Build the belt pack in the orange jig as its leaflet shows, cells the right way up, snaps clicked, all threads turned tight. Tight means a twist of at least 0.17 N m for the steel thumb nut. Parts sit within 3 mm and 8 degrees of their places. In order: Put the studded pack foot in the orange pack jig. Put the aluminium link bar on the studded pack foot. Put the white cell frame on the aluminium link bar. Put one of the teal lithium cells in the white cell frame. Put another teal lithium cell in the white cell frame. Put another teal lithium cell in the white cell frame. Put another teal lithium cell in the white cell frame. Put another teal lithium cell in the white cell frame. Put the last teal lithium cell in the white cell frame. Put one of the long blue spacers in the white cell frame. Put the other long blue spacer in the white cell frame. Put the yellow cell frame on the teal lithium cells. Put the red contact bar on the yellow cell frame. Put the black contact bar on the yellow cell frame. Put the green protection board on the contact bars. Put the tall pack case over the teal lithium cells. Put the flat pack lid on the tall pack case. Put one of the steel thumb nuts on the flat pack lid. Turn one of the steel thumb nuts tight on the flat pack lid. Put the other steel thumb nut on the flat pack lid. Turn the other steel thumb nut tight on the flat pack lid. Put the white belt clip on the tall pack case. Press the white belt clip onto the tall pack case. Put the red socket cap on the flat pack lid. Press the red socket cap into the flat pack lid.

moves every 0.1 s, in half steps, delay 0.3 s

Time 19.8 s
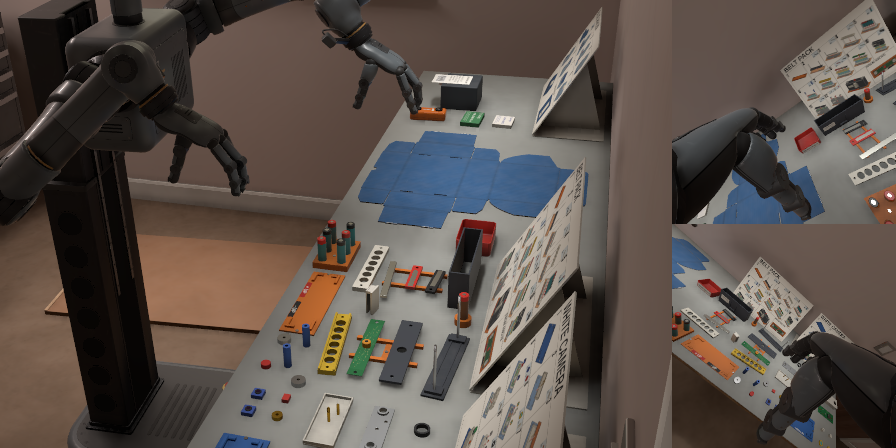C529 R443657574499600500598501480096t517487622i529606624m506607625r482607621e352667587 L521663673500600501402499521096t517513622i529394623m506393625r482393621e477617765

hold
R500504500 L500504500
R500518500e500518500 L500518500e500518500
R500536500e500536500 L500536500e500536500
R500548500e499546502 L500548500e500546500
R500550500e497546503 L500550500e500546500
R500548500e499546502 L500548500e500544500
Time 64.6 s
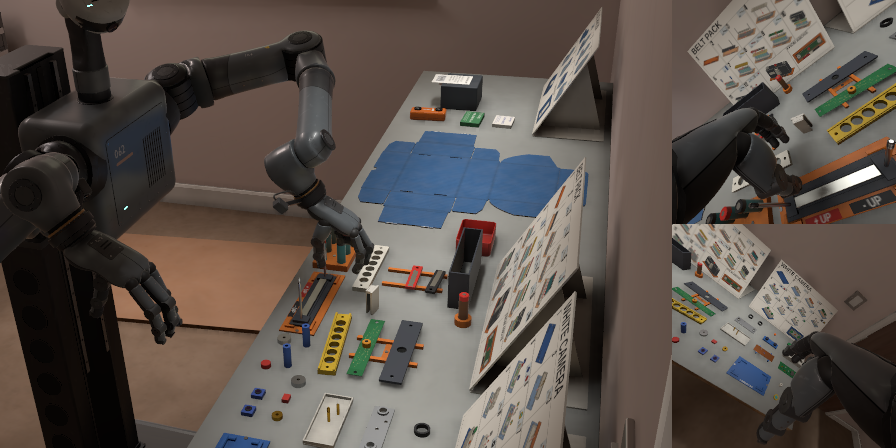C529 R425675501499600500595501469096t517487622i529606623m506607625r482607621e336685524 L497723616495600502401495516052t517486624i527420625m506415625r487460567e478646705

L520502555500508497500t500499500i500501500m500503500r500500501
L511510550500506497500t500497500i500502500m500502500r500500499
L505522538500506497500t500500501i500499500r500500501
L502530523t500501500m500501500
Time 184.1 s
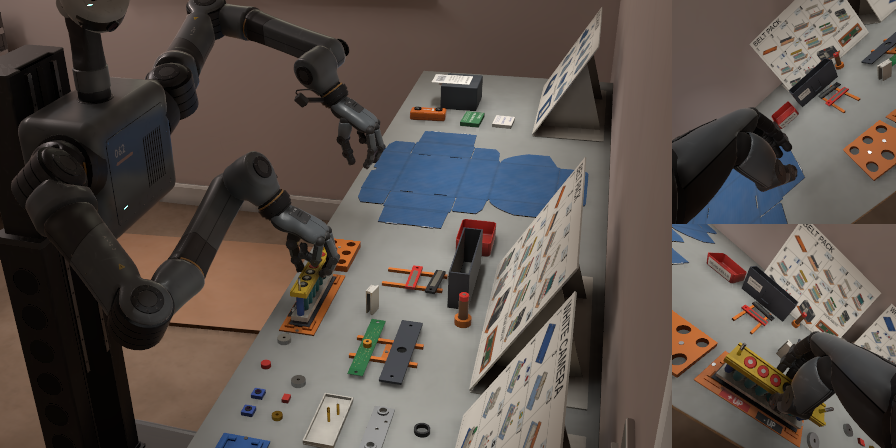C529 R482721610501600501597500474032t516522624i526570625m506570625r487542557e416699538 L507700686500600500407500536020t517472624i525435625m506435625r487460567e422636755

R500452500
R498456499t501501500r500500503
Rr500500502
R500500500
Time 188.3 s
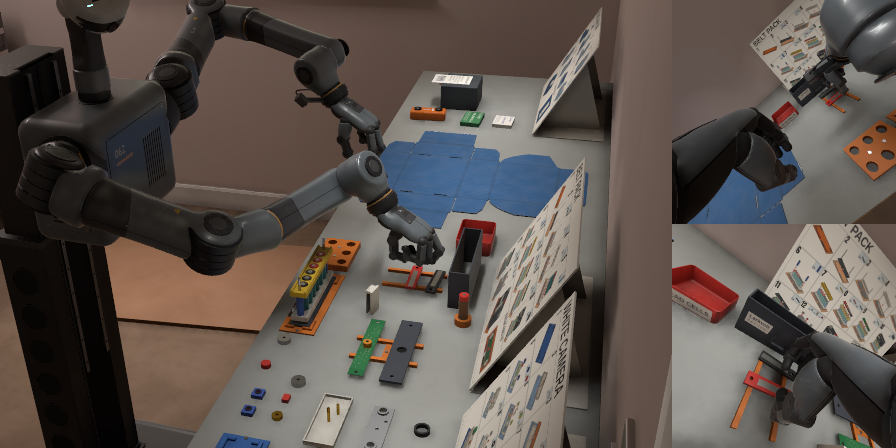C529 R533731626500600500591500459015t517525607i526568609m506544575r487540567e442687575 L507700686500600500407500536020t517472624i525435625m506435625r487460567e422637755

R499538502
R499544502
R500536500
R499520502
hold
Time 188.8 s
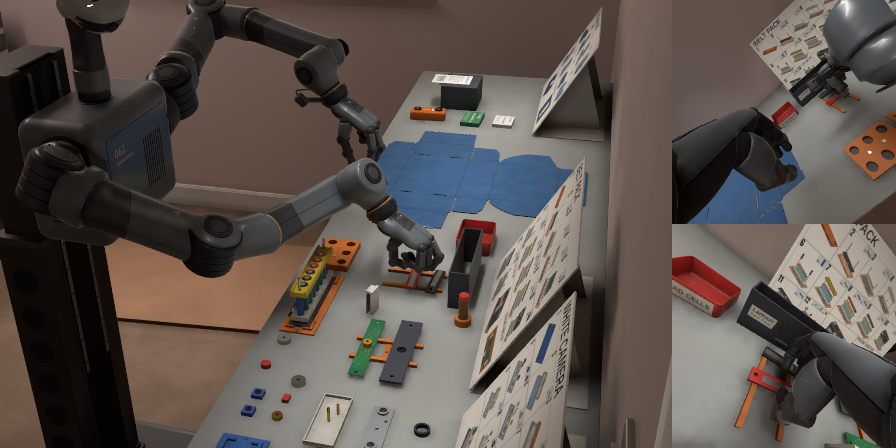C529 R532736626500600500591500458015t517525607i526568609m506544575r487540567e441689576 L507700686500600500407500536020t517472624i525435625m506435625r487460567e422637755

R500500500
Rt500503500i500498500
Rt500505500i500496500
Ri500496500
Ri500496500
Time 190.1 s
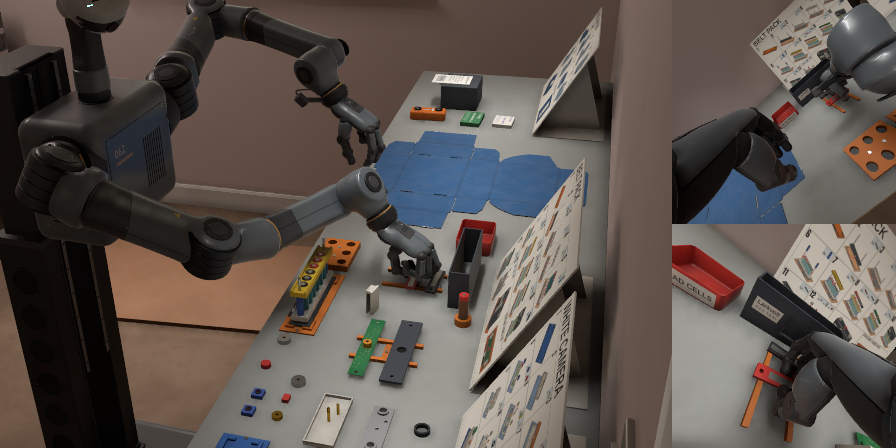C529 R533740626500600500591500458006t517530608i525561609m506544575r487540567e440690577 L507700686500600500407500536020t517472624i525435625m506435625r487460567e422637755

R500478500i500495498m500500497r500500497
R502462501t501507498i500494497m500500497r500500497
R499450502i500493496m500500497r500500497
R491446498t501508497i499492496m500500497r500500497
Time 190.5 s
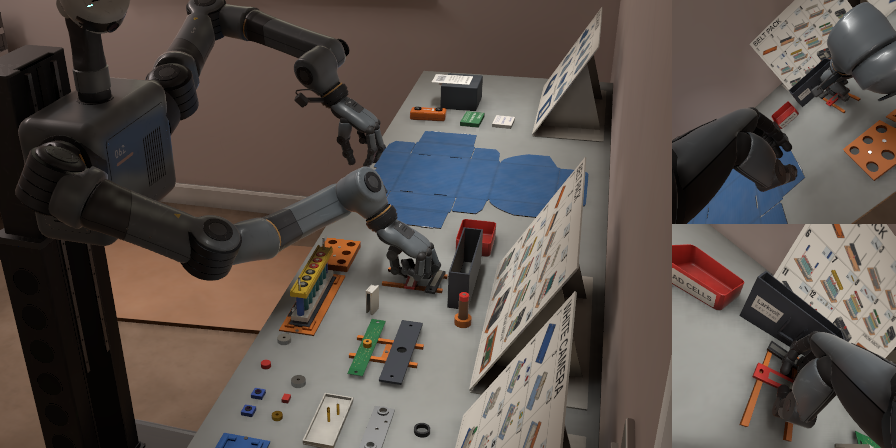C529 R532739626500600500591500458006t517530607i525560609m506544572r487540564e440690576 L507700686500600500407500536020t517472624i525435625m506435625r487460567e422637755

R481448495e502484476
R462458492t501509496m500500497r500501498
R442466491
R421472487
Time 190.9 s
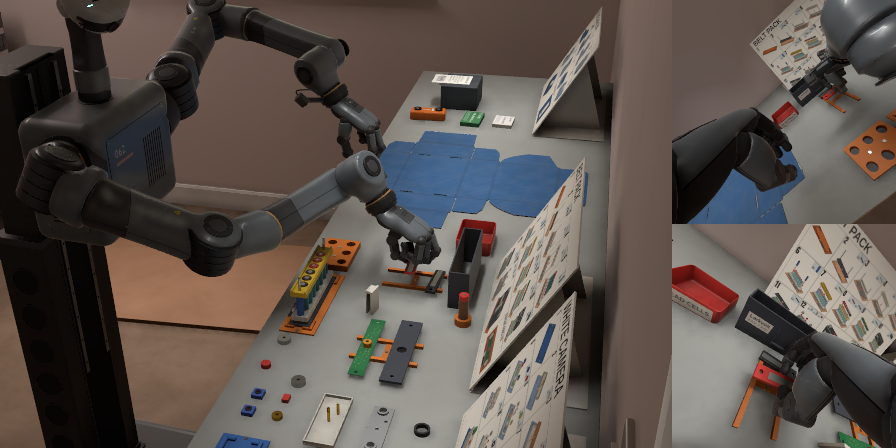C529 R532730626500600500591500458006t517530608i525560609m506544568r487540560e441688575 L507700686500600500407500536020t517472624i525435625m506435625r487460567e422637755

R405468484m500501498r500501499
R397468483e473520444
R397466483e474516450
R399468484e473516460
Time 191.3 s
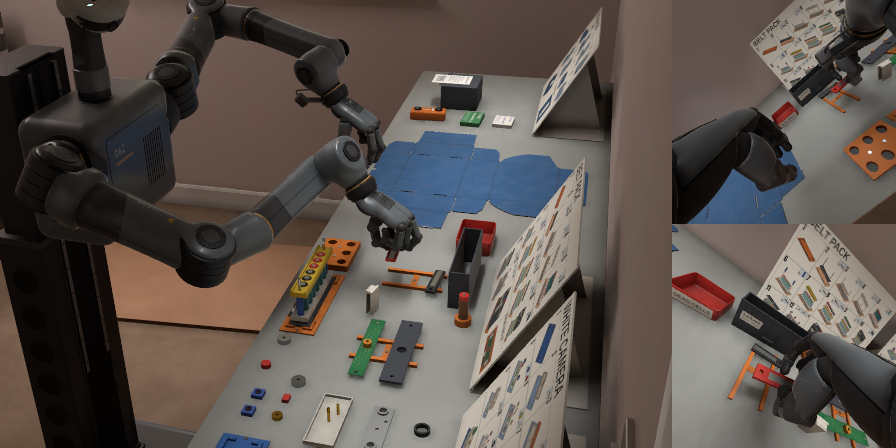C529 R520722624501600500591499458006t517530608i525560609m506544565r487541558e439689565 L507700686500600500407500536020t517472624i525435625m506435625r487460567e422636755

R403470485
R422478488
R444486490e489498478
R467502496e497488479
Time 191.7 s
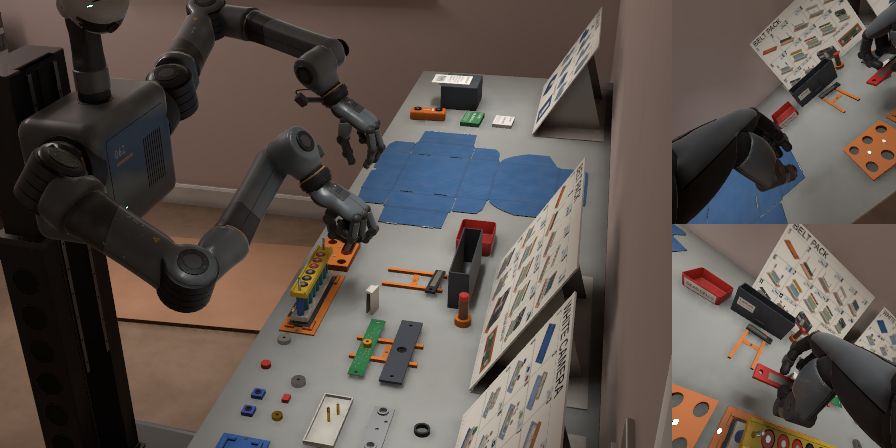C529 R499715621501600500591499458006t517530608i525560609m506545564r487542557e432693555 L507700686500600500407500536020t517472624i525435625m506435625r487460567e421637755

R483514499500500503500e497488485
hold
hold
R500502500
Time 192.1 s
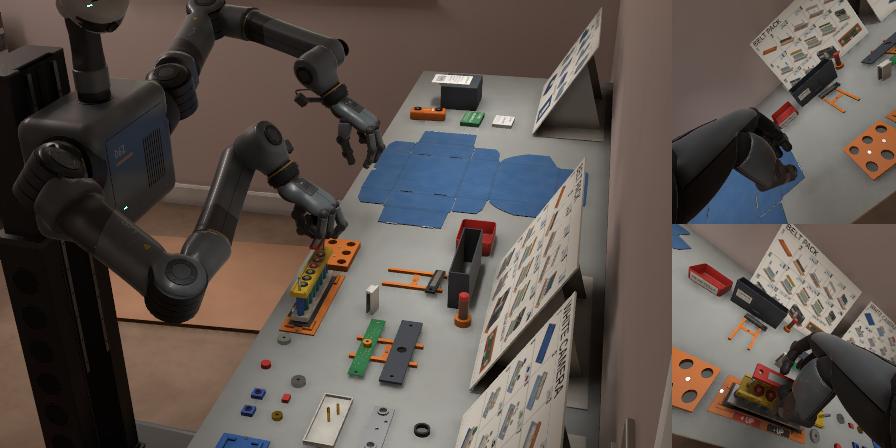C529 R486712619501600500591499458006t517530608i525560609m506545563r487542557e429694549 L507700686500600500407500536020t517472624i525435625m506435625r487460567e422637755

hold
hold
hold
R499504502500502500500e504494498
R500510503500506500500e507488498
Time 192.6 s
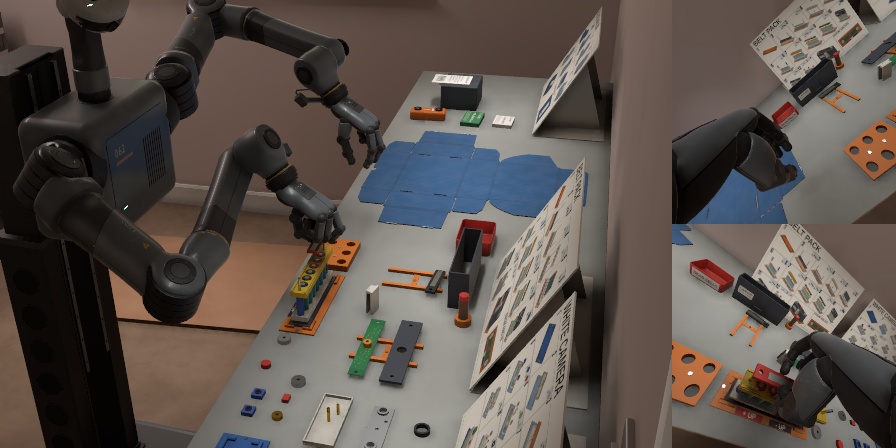C529 R485714618500600500591500458006t517530608i525560609m506545563r487542557e429693549 L507700686500600500407500536020t517472624i525435625m506435625r487460567e422637755

R502512501e505486497
R500512500e502488494
R498520499e498496493
R500526500
R501526498
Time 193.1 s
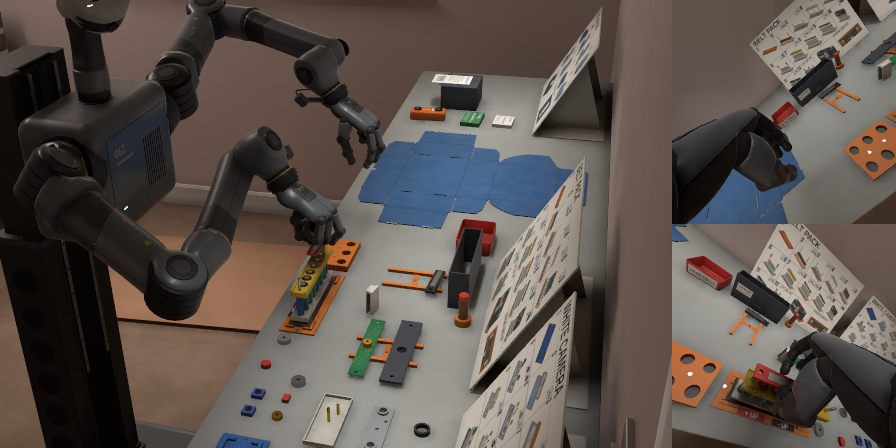C529 R485715619500600500590500456006t517530608i525560609m506545563r487542557e430691548 L507700686500600500407500536020t517472624i525435625m506435625r487460567e422637755

R500522500
R500512500
R499504502
hold
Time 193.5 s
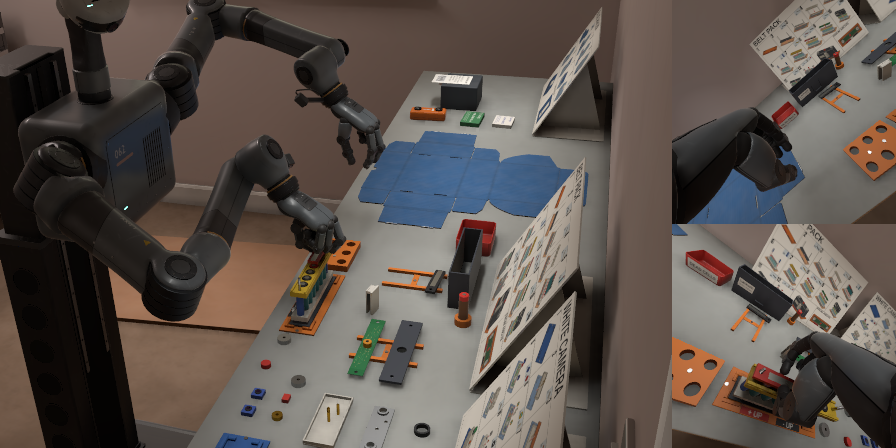C529 R485720619500600500590500456006t517530608i525560609m506545563r487542557e429692547 L507700686500600500407500536020t517472624i525435625m506435625r487460567e422637755

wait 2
Lt500501500i500498500m500501499
Lt499510502i501489502m500508494
Lt499524502i502474502m500520477
Lt500535499i503466499m500521461
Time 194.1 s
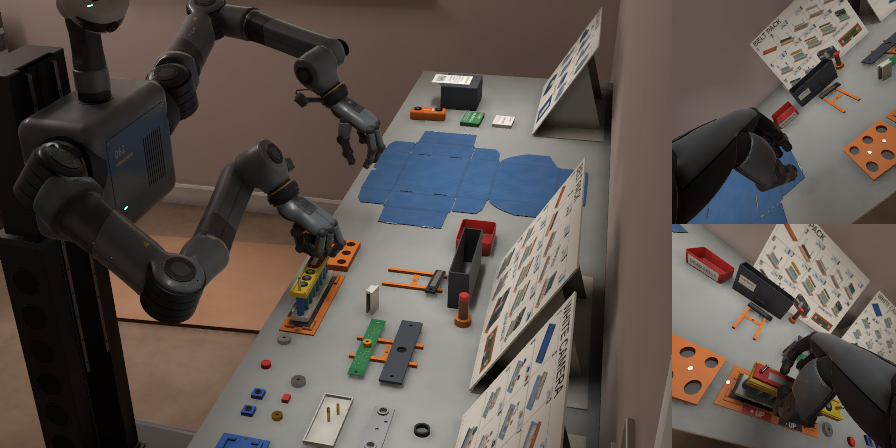C529 R485722619500600500590500456006t517530608i525560609m506545563r487542557e429692547 L507700686500600500407500536021t517472624i525435625m506435625r487460567e422637755

Lt501531496i503472496m500512463
Lt501520496m500501476
Lm500499489
Lm500500495
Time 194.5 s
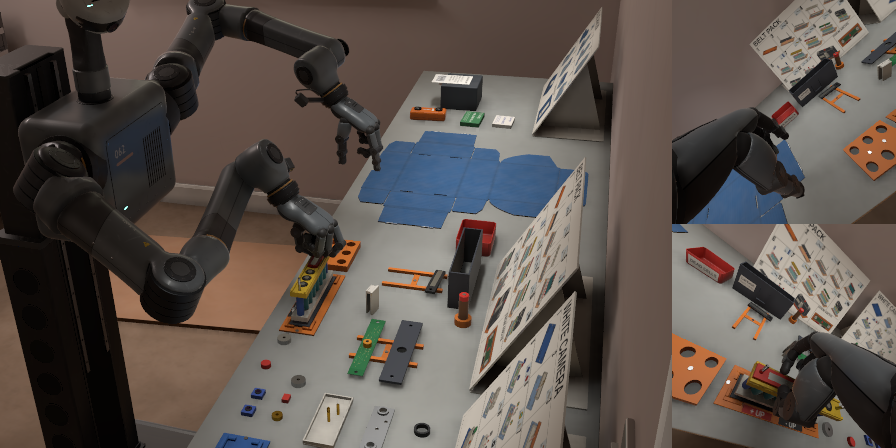C529 R485722619500600500590500456006t517530608i525560609m506545563r487542557e429692547 L507700686500600500407500536052t516499625i528404626m506457593r487460567e422637755

hold
Lm500500499
Rt501504499i499495498 L504502493500496500500t500495502i500504500
R500500500t500500499i500499500 L511508480500488500500t500489502i499509500
R501498498t500499500i500501500 L519516464502480501500t500489502i499509500
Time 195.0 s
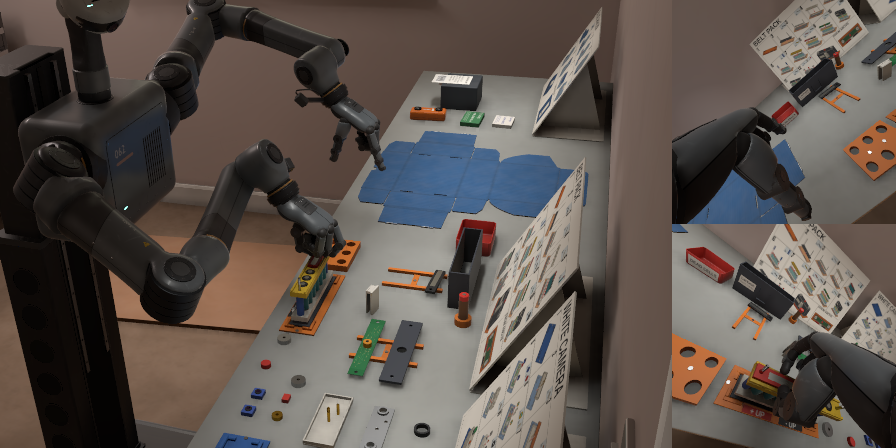C529 R485722619500600500590500456006t517530608i525560609m506545563r487542557e429692547 L507700686500600500407500536069t517513622i529398625m506456576r487460567e422637755

Rt500498500i500502500 L525524448502472501500t500488501i500507499
Rt500497500i500503500 L531526437500466500500i500507493
Rt500495500i501507500m500499505r500499504 L535528433500462497500i500510488
R500490500t500497500m500500506r500499505 L533528431500462497500t500498496i500511485
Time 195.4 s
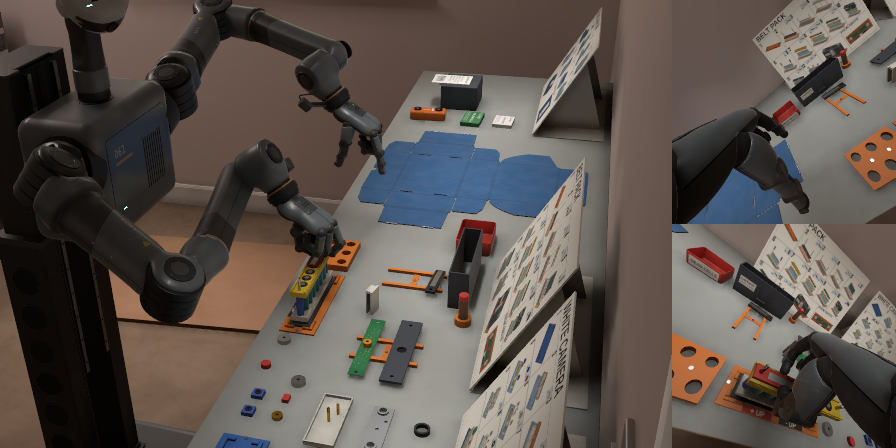C529 R485722619500600500590500456007t517529608i525560609m506545563r487542557e429692547 L509701682499600500404500528057t517505623i528408626m506456575r487460567e428637754

R500476500m500500506r500499505e508484499 L533528431500462500500t500494490i500510489
R498468496500498500500m500500506r500499505e509470489 L533528431500460500500t500489485i499510495
R497474485500496500500m500499505r500499504e501468477 L533528431501460498500t500490487i499509499
R494482464500492500500m500499504r500500503e483474460 L533528431501462498500t500490492i500505500
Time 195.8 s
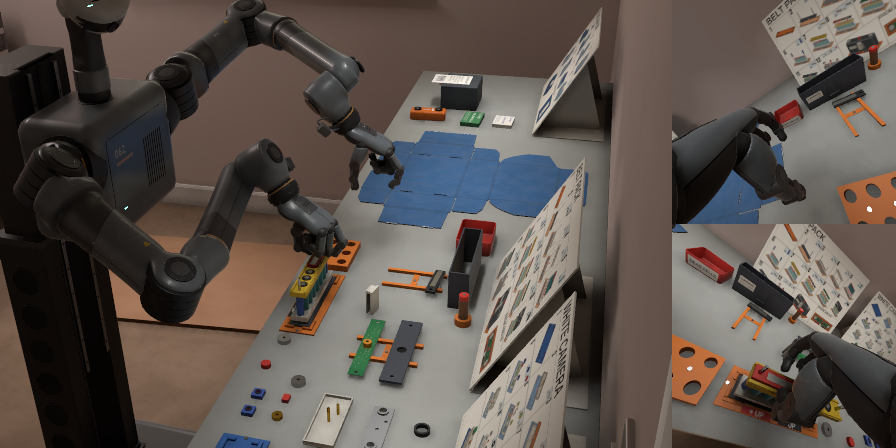C529 R485721619500600500590500456014t517525608i526567609m506544567r487541560e429692547 L516708668500600500400500502042t517496624i527420614m506456575r487460567e449638745

R487484440500484500500m500500502r500500502e458480437 L533528431500462500500t500490497i500503500e566516407
R484482419500478500500e434482417 L533528431498462499500t500496499i500502499
R481480404500474500500e413482413 L533528431500462497500t500500499i500504498m500500498r500500499
R480478395500472500500e395482414 L533528431501462498500t500499500i500501500m500500499r500500501
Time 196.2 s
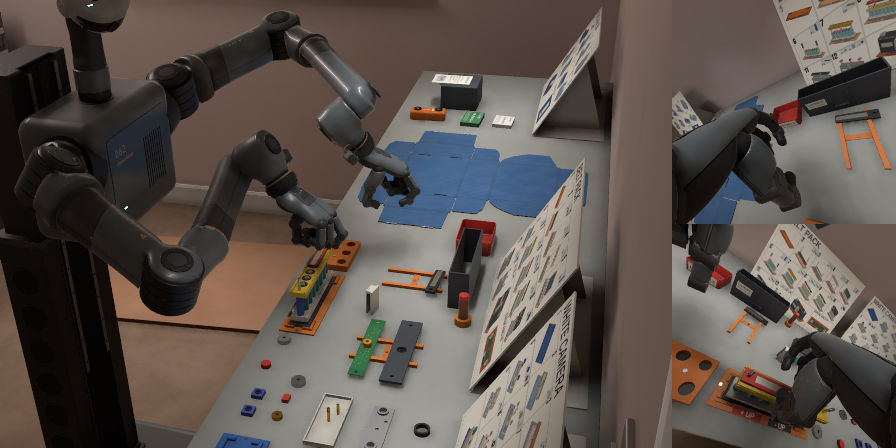C529 R484715615500600500591500459014t517525608i526568609m506544574r487540566e428686542 L523714654500600501404500474024t517484609i526431609m506456575r487460567e467642727

R479478393500472500500e384474420 L532530433500462500500t500497500i500499501m500500501r500500501
R481478394500472500500 L530530434500464500500m500500501
R480478395500472500500 L531526437498466499500t500498499i500502499m500500499r500500499
R480478395500472500500 L528526448498470499500t500498500i500499500m500500499r500500499
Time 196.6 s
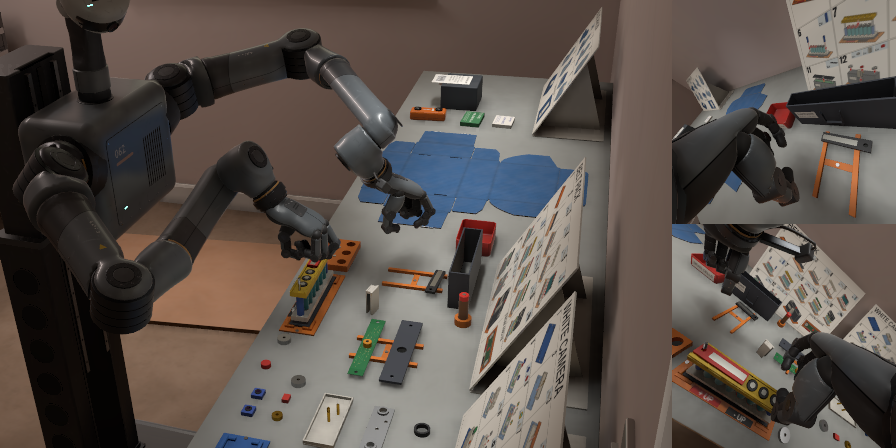C529 R481712599500600500596500473015t517525608i526568609m506544575r487540567e411682524 L530719641500600500413500450018t517479608i526434608m506456574r487460566e478647706

R480478395500472500500 L519530461500478500500i500499500m500500501
R481478394500472500500 L512534476501486498500m500500501
R481478394499472502500 L507538488500492497500
R480478395499472502500 L504532495
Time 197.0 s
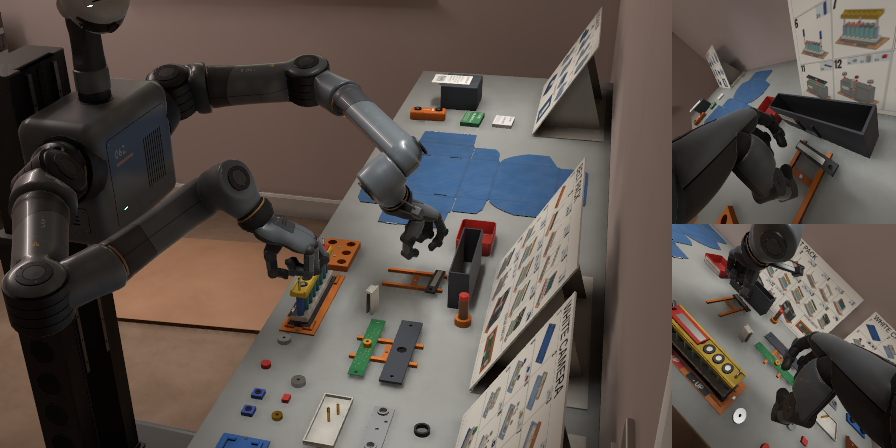C529 R476707573500600501600500497015t517525608i526568609m506544575r487540567e385672512 L537726626500600500431500427014t518476607i526434608m506456574r487460566e481654684

R480478395500472500500
R480478395500472500500
R480478398500472500500
R483482414500476500500
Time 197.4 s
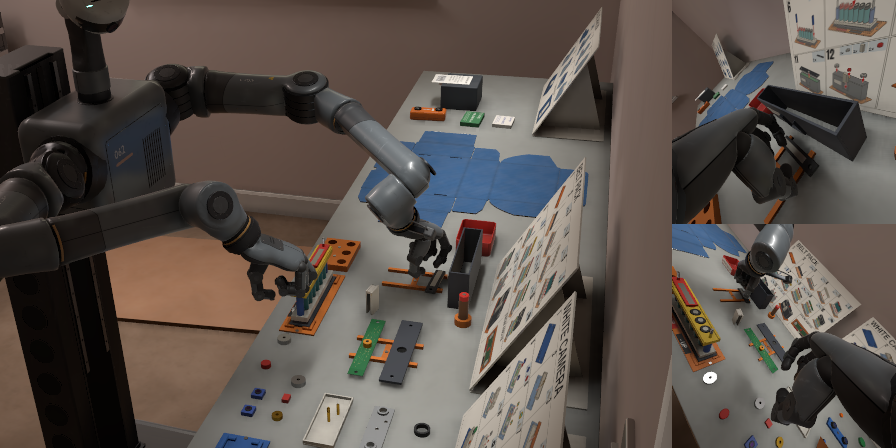C529 R472702550499600500598500518015t517525608i526568609m506544575r487540567e364653512 L539733622500600501437501423014t518475608i526432609m506456575r487460566e481659676

R486488435502480501500
R490498456502486501500
R493512476
R498516490499498502500
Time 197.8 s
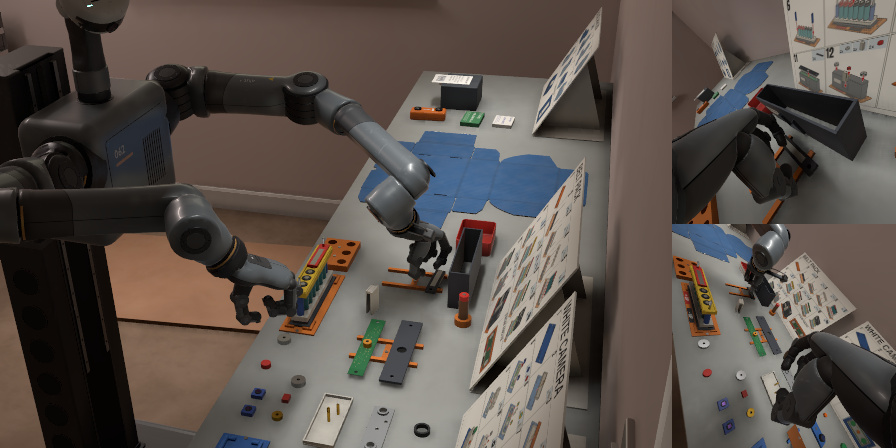C529 R468698529500600501593499536015t517525608i526568609m506544575r487540567e357641516 L539734622500600501437501423014t518475608i526432609m506456575r487460566e481660676

R500510497
hold
R499500502
hold
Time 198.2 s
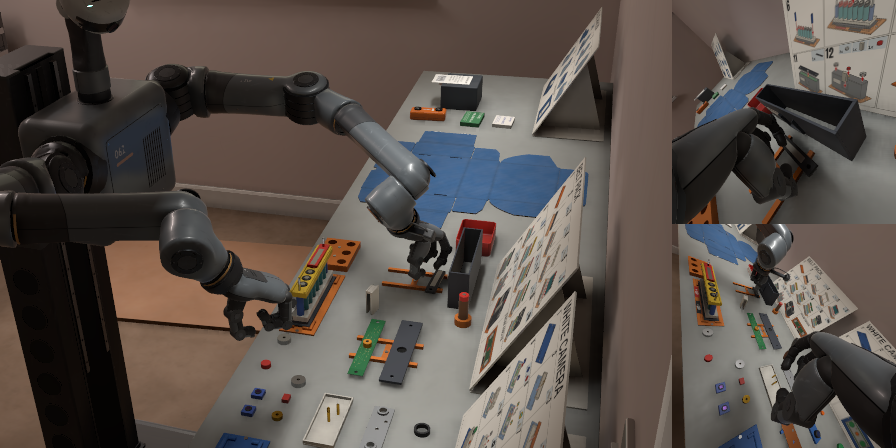C529 R467699523500600501591500542015t517525608i526568609m506544575r487540567e358642516 L539734622500600501437501423014t518475608i526432609m506456575r487460566e481660676

hold
L500500500
hold
hold
L501514498
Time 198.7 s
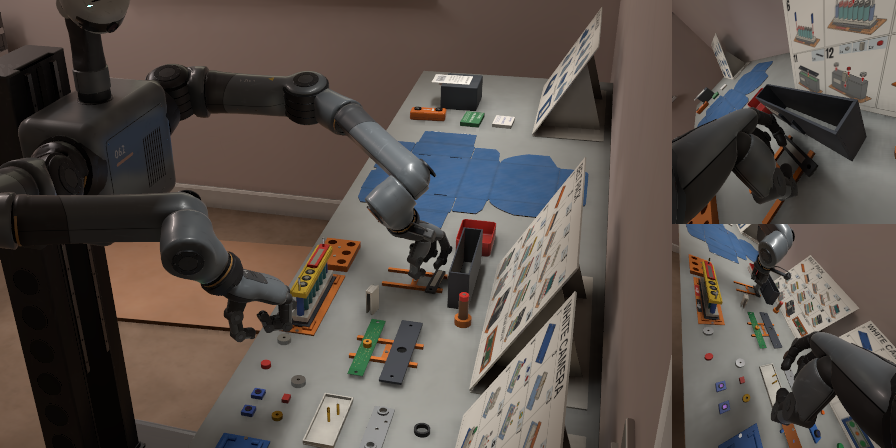C529 R467699523500600501591500542015t517525608i526568609m506544575r487540567e358642516 L539734622500600501437501423014t518475608i526432609m506456575r487460566e481660676

L501528498
L501530498
L500524500
L492516504
L482506506
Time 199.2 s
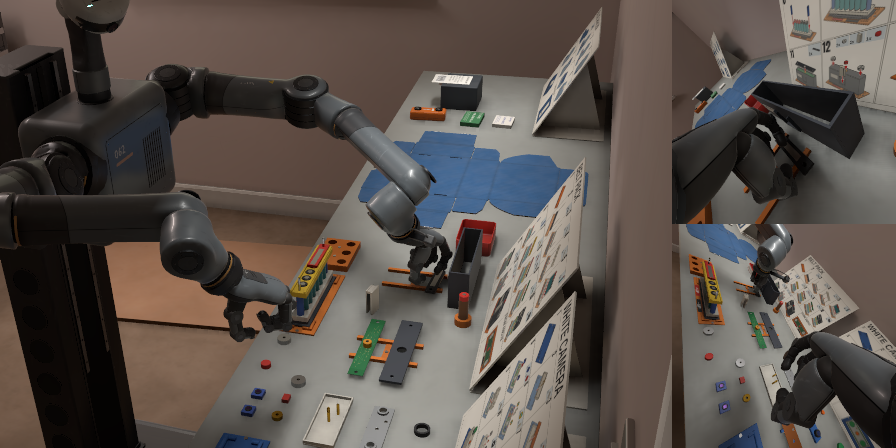C529 R467699523500600501591500542015t517525608i526568609m506544575r487540567e358642516 L539737622500600501437501423014t518475608i526432609m506456575r487460566e481661675

L475504508
L472504508i500500501
L472504508
L474502507
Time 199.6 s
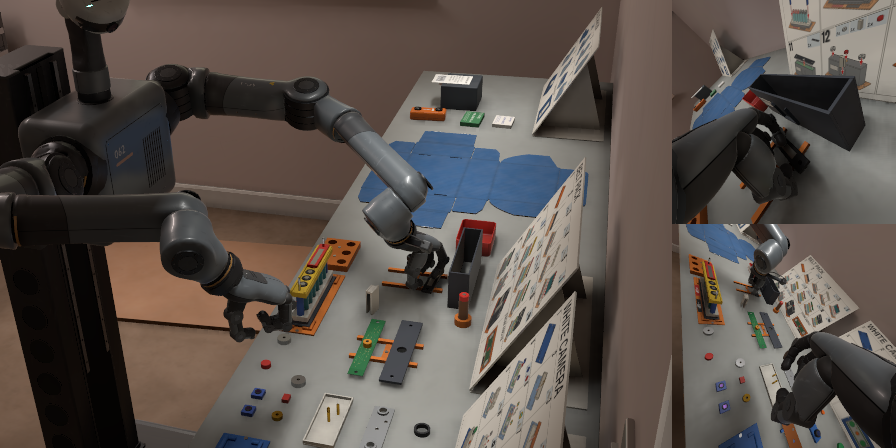C529 R467699523500600501591500542015t517525608i526568609m506544575r487540567e358642516 L537740622501600500436501423014t518475608i526432608m506456575r487460566e481662676

L482502506
hold
L499504502i500499502
hold
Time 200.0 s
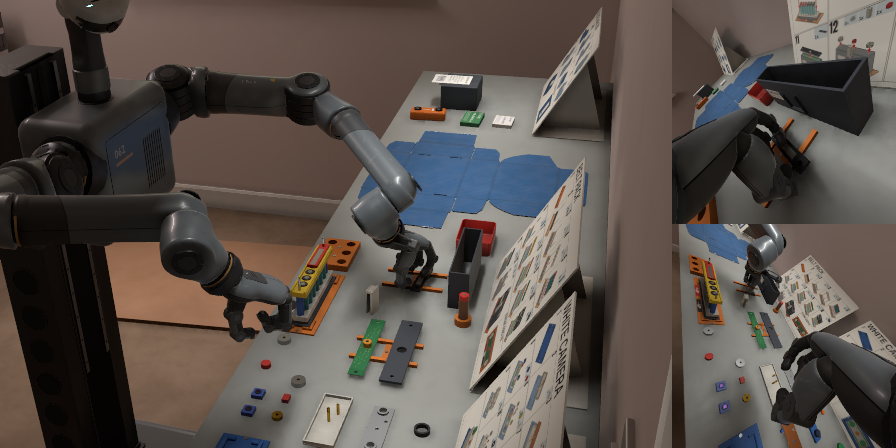C529 R467699523500600501591500542015t517525608i526568609m506544575r487540567e358642516 L532740624501600501436501423014t518475608i526433608m506456575r487460566e481661680

Li500498502
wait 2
L500486500
L500468500i500497502
L500466500500502500500i500499500
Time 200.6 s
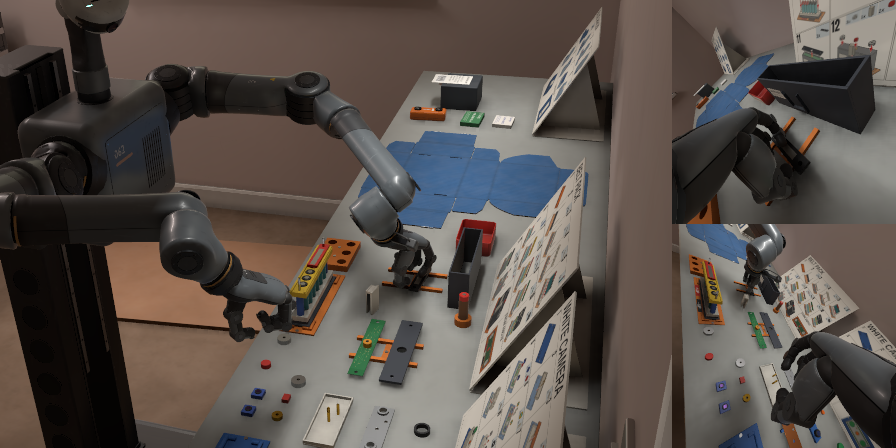C529 R466699523500600501591500542015t517525608i526568609m506544575r487540567e358642516 L532739624501600501437501423013t518475608i526433609m506456575r487460566e481661680

L500476500500506500500i500501499
L503486500500516500500
L503492500500526500500i500501499
L504496501500532500500
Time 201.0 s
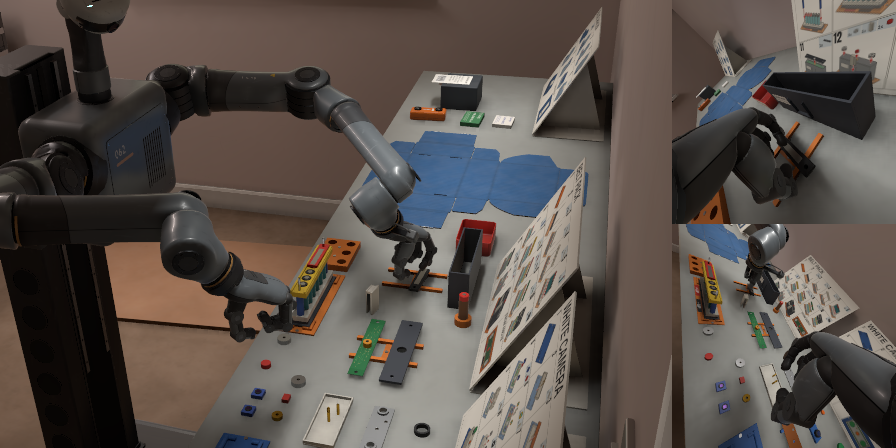C529 R467699523500600501591500542015t517525608i526568609m506544575r487540567e358642516 L532734624501600501436501423015t518475608i526431610m506456575r487460566e481658682

L504494501499536502500
L506492502500538500500
L506492502500540500500
L504494501500540500500
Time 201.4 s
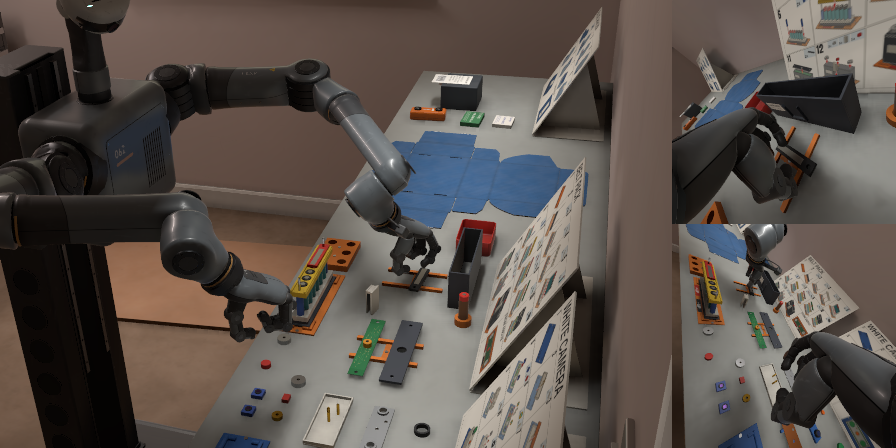C529 R467699523500600501591500542015t517525608i526568609m506544575r487540567e358642516 L532733624500600500422501438014t518475608i526432609m506456575r487460566e482656686

L504494501500538500500
L506492499500538500500
L506492499500538500500
L504494501500540500500
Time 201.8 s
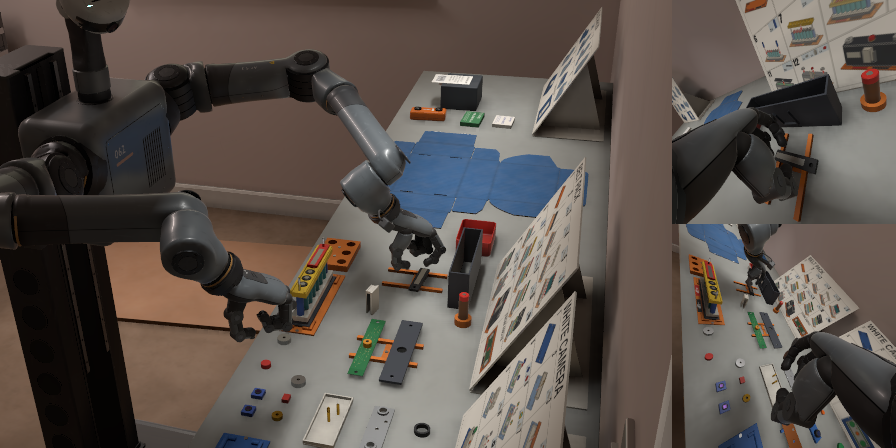C529 R467699523500600501591500542015t517525608i526568609m506544575r487540567e358642516 L533731624500600500407500463014t518475608i526432609m506456575r487460566e481653693

L504494501500540500500
L504492501499538502500
L504494501499536502500
L504496501498530499500
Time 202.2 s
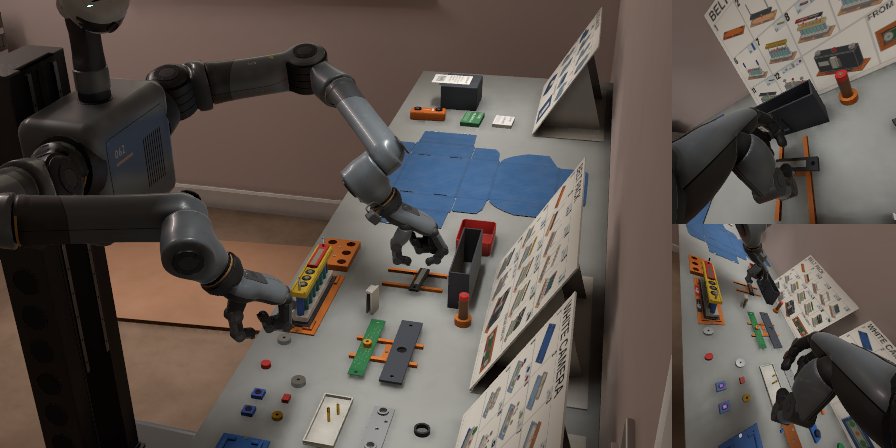C529 R467699523500600501591500542015t517525608i526568609m506544575r487540567e358642516 L535730624500600501400500492014t518475608i526432609m506456575r487460566e480651700

L504498501498522499500
L503508500500514500500
L500518500500508500500
L499516502
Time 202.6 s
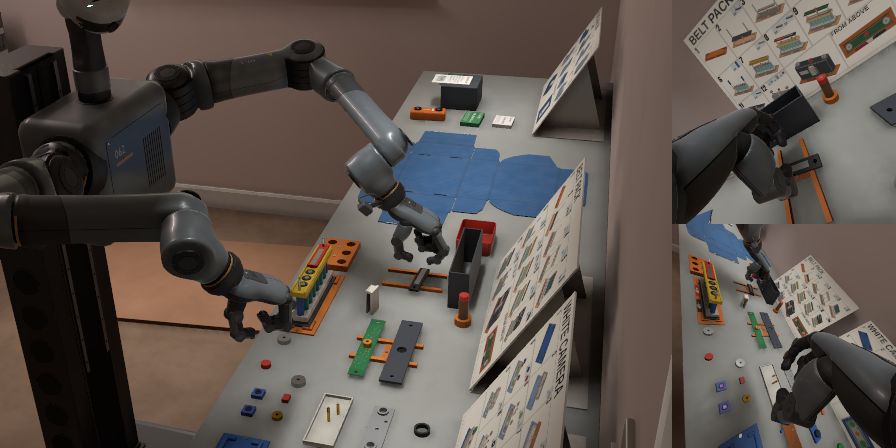C529 R467699523500600501591500542015t517525608i526568609m506544575r487540567e358642516 L535729624500600500401500516014t518475608i526432609m506456575r487460566e479651706

hold
hold
hold
hold
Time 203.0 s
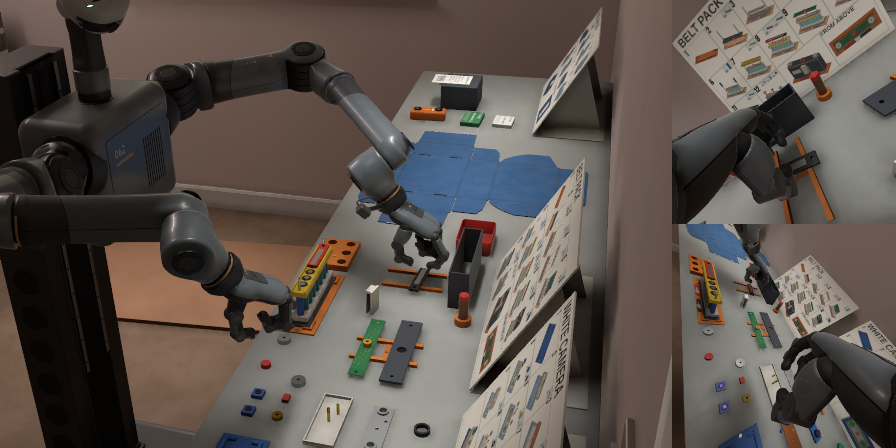C529 R467699523500600501591500542015t517525608i526568609m506544575r487540567e358642516 L536731624500600500402500521014t518475608i526432609m506456575r487460566e479652707

L500520500500500503500
L500538500
L497544500
L497536500499500502500
L499522502
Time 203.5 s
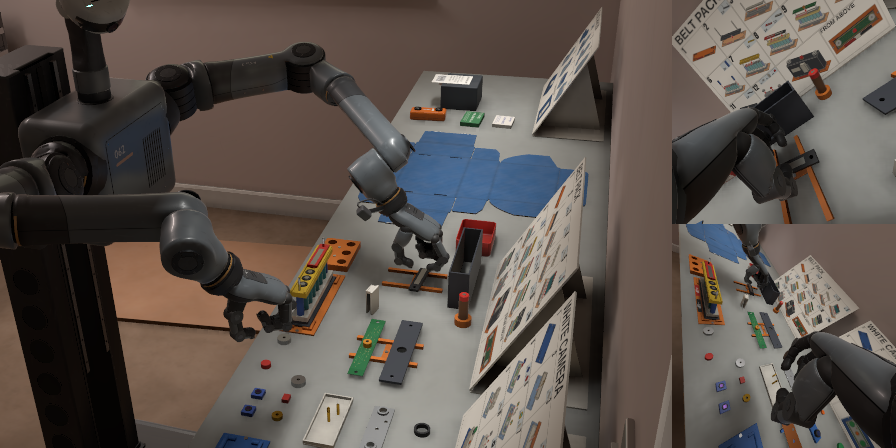C529 R467699523500600501591500542015t517525608i526568609m506544575r487540567e358642516 L536734624499600500402499521014t518475608i526432609m506456575r487460566e479653707

hold
hold
Lt500498500i500503500
Lt500495500i500505500
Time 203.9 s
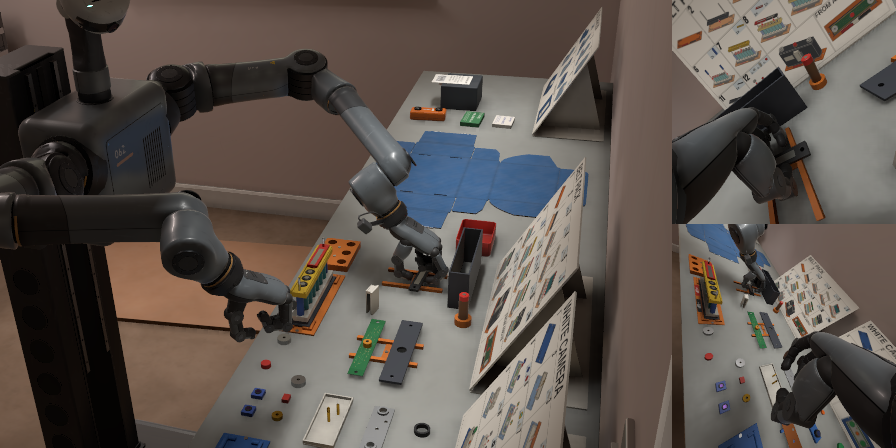C529 R467699523500600501591500542015t517525608i526568609m506544575r487540567e358642516 L535740624498600500402498521014t518475608i526432609m506456575r487460566e479657705

hold
Li500505500
Li500505500
Lt500499500i500505500
Lt500500499i500502499m500500499
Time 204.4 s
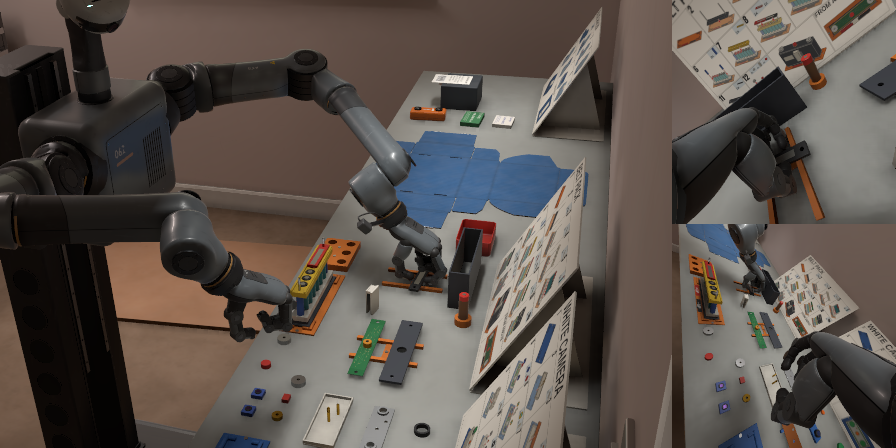C529 R467699523500600501591500542015t517525608i526568609m506544575r487540567e358642516 L535740624498600500402498521008t518471608i525437609m506456575r487460566e479657705

Lt500498498i500502498m500500497r500500498
L500500500r500500497
L500490500t501494498i500505498m500500497r500500497
L500478500m500500497r500500497
